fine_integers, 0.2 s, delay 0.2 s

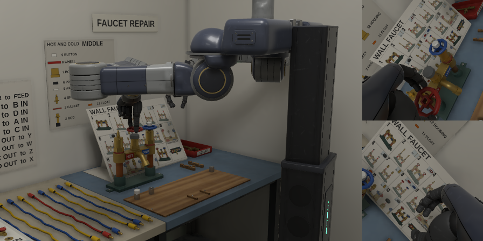R 491 -304 1091, 0 0 -100, 100 4 0, 30, tips 15 24 124, 24 69 125, 7 69 125, -10 40 66, -22 39 60. L 485 -7 1057, 0 0 -100, -72 69 0, 51, tips 15 -14 124, 24 -80 126, 6 -80 126, -10 -43 56, -22 -42 51. Base. Camera -394 1158 1380, 50 -84 -20, -86 -51 0
49108,-30376,109105,21758,22658,71,2973,1513,2436,12425,2376,6894,12488,667,6923,12507,-1027,4000,6582,-2162,3921,5990,48479,-694,105741,12354,-28841,-37,5066,1476,-1413,12439,2376,-7973,12556,641,-7985,12559,-1000,-4301,5588,-2192,-4205,5075,0,0,0

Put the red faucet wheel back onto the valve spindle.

49108,-30385,109143,21762,22662,73,2965,1505,2448,12425,2372,6838,12492,669,6915,12507,-1040,4016,6536,-2108,3958,5923,54329,-717,105773,12940,-28647,-41,3573,1536,-2315,12338,2376,-7480,12454,619,-7496,12426,-1012,-4325,5578,-2155,-4206,5066,9,1,0
